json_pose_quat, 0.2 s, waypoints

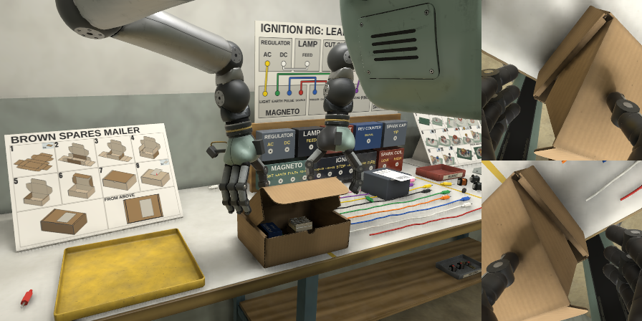R 426 -105 143, -15 13 -98, -54 -84 -3, 90, tips 0 -55 145, 23 53 147, 0 52 147, -23 53 146. L 429 120 140, -14 -14 -98, 53 -85 4, 92, tips 0 57 144, 23 -52 147, 0 -52 147, -23 -53 147. Base. Camera -224 429 416, 89 -38 -25, -40 -92 -1
{"right": {"position": [0.426, -0.105, 0.143], "rotation": [0.042, -0.955, 0.279, 0.089], "gripper": 0.090, "thumb": [0.000, -0.055, 0.145], "index": [0.023, 0.053, 0.147], "middle": [0.000, 0.052, 0.147], "ring": [-0.023, 0.053, 0.146]}, "left": {"position": [0.429, 0.120, 0.140], "rotation": [0.046, 0.957, 0.274, -0.087], "gripper": 0.092, "thumb": [0.000, 0.057, 0.144], "index": [0.023, -0.052, 0.147], "middle": [0.000, -0.052, 0.147], "ring": [-0.023, -0.053, 0.147]}, "base": [0.000, 0.000, 0.000]}

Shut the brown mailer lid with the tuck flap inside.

{"right": {"position": [0.419, -0.106, 0.150], "rotation": [0.002, -0.921, 0.346, 0.182], "gripper": 0.093, "thumb": [0.000, -0.057, 0.145], "index": [0.023, 0.054, 0.147], "middle": [0.000, 0.054, 0.147], "ring": [-0.023, 0.054, 0.146]}, "left": {"position": [0.422, 0.121, 0.148], "rotation": [0.007, 0.925, 0.336, -0.175], "gripper": 0.093, "thumb": [0.000, 0.056, 0.145], "index": [0.023, -0.054, 0.147], "middle": [0.000, -0.054, 0.147], "ring": [-0.023, -0.054, 0.147]}}
